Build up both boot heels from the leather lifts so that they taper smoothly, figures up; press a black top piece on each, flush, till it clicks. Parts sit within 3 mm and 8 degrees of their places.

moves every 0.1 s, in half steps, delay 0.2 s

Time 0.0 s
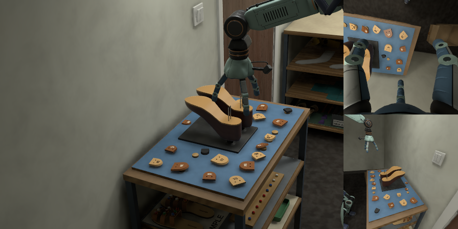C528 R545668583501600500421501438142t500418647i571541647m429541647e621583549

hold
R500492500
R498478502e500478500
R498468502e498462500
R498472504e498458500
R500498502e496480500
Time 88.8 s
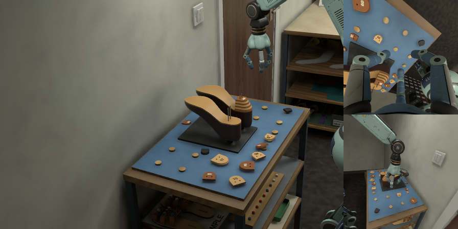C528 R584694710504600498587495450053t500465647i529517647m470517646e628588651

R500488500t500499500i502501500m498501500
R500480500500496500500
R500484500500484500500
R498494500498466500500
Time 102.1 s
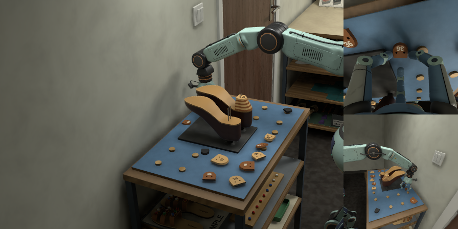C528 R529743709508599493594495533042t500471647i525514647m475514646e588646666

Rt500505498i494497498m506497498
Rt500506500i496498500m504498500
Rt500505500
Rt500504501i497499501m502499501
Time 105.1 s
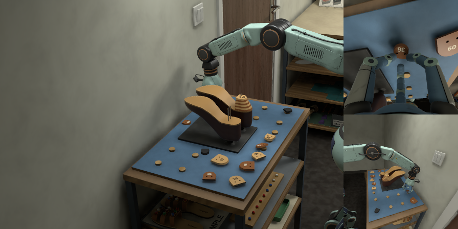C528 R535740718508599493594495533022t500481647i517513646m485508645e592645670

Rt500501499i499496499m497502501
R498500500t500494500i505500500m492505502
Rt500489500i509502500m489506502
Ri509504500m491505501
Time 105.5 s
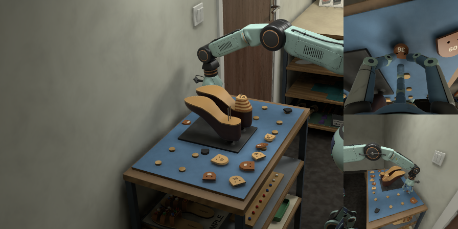C528 R535741718508599493594495533023t500481647i517513646m485509645e592645670

hold
hold
hold
hold
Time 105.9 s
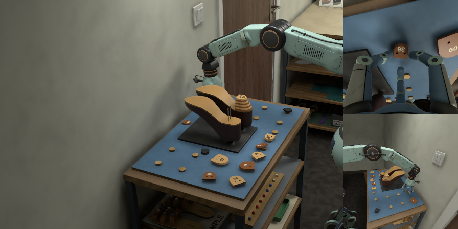C528 R535741718508599493594495533043t500470647i526515646m475515646e592646670

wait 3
R500486500t500497500i502501500m498501500
R498472502502500502500
R490464510506500508500t500498500m498501500
R484472514510500514500
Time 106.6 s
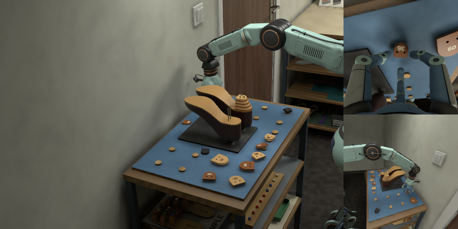C528 R535738718508599493594495533047t500468647i528516646m473516646e592645670

R484488512510500512500
R492506506
R498512502502500502500
hold
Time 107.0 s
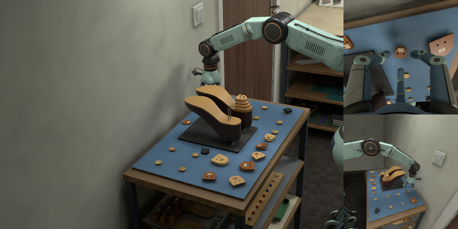C528 R532734720500600499594500533050t500467647i529517646m472516646e593638669

hold
R500510500500510500500
R500524500500518500500
R500532500
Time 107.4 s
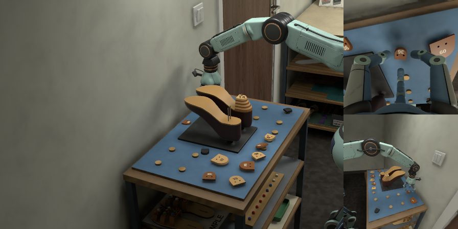C528 R532736720500600500595500532050t500467647i529517646m472516647e593638669

R500532502500504500500
R500526500
R500518500t500506500i495497500m505497500
R500508500t500502500i499499500m502499500
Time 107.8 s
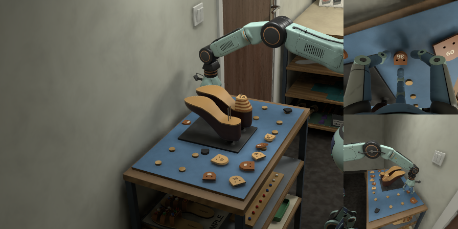C528 R532742721500600500597500525050t500467647i529517646m472516647e593642670

Rt500505498i494496498m506496498
Rt500505500i496498500m504498500
hold
Rt500503501i498499501m502499501
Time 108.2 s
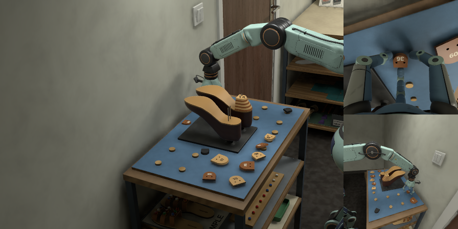C528 R532744721500600500597500525040t500472646i524514646m476514646e592644670

Rt500504500i497498500m504498500
Rt500501500i499500500m501499500
Rt500504498i495497498m505497498
Rt500508497i491495496m510494496
Rt500509496i489493495m512493494
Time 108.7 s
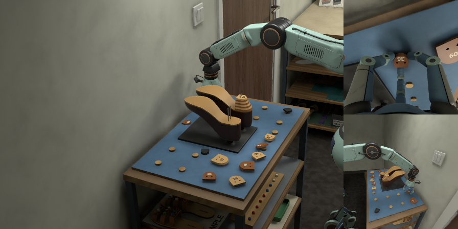C528 R532744721500600500597500525033t500476647i522513647m478513647e592644670

Ri489494495
R500498500
R500488500t500509496
R500470500i488494495
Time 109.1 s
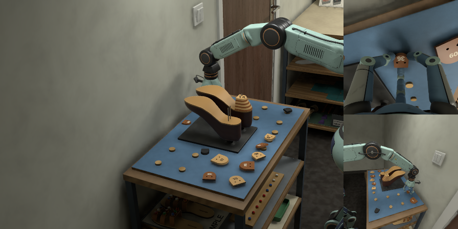C528 R532744721500600500597500525030t500477646i521512646m480512646e592644670

R500434498500492500500m511493495
R502398496500482500500
R506378488500458500500i488493495
R511378480498438498500
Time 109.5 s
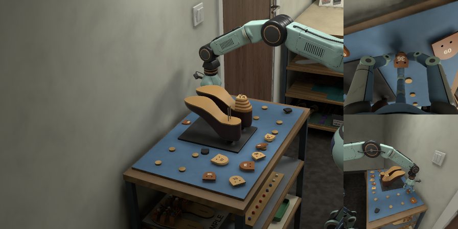C528 R532737720500600500596500527030t500478646i521512646m480512646e593639669

R515378470498426498500
R519384461500418498500
R523412453500416498500
R527440449498414498500
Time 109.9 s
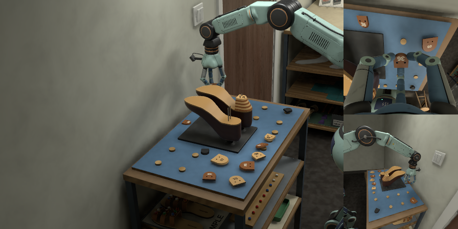C528 R535707715500600499572500569030t500478646i520512646m480512646e600617662

R527472447498416498500
R525490447498414500500
R526500445498414500500
R526502445498416500500
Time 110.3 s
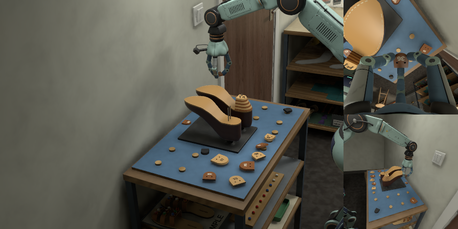C528 R540696706501600499525500597030t500478646i520512646m480512646e605606656

R527500447498414498500
R527500447498412498500
R527500447498416500500
R526500445498416500500
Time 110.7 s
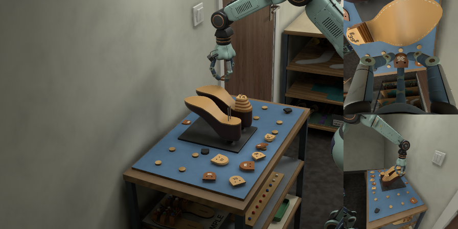C528 R545696694501600499461502592030t500477646i520512646m480512646e610598649

R526500445498416500500
R525500447498416500500
R525500449498416500500
R525500451498416500500
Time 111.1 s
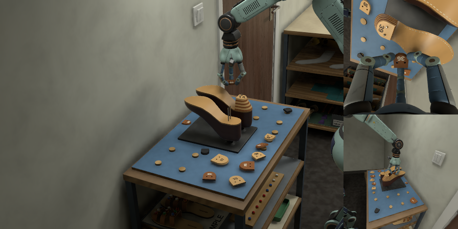C528 R552696682502600499414502550030t500477646i520512646m480512646e615591642

R521500457496416500500
R515500468496420500500
R509502478498432500500
R508506486498448500500
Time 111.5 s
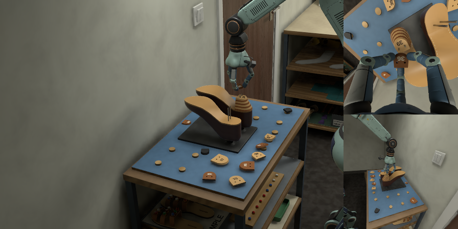C528 R557696672502600498401502489030t500477646i520512646m480512646e619586637

R504516492498468500500
R502524498
R500520500500498498500
hold
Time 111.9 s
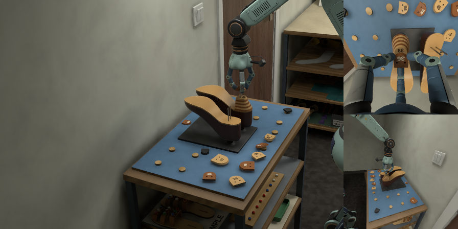C528 R559699668503600497413501451030t500477646i520512646m480512646e619586636

R500502500
hold
hold
hold
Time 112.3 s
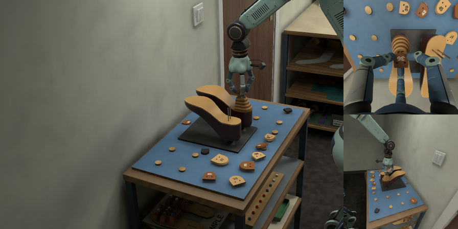C528 R559700668504600497413502451030t500477646i520512646m480512646e619587636

hold
R500504500498502498500
R500510500
R500512500
R500508500
R502506500
